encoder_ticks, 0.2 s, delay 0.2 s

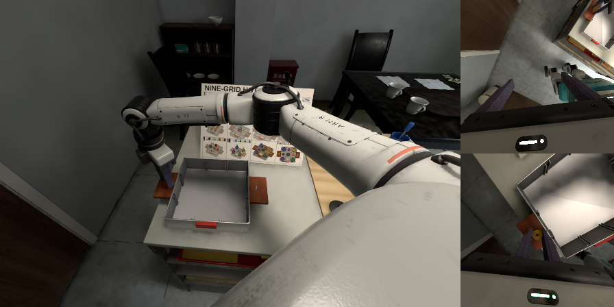R joints 81 15 -91 64 -97 83 130, 558 -85 82, 0 0 -100, -99 -17 0, 25. L joints -1 130 40 100 -40 111 -144, 301 322 497, 0 0 -100, 0 -100 0, 128. Torso joints 402. Base. Head -34 45. Camera 137 -46 574, 59 -40 -70, -57 -82 0
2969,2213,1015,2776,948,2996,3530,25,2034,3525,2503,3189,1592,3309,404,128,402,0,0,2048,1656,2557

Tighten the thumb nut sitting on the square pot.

2970,2210,1011,2775,944,2998,3957,36,2034,3525,2503,3190,1592,3308,405,128,402,0,0,2048,1657,2557
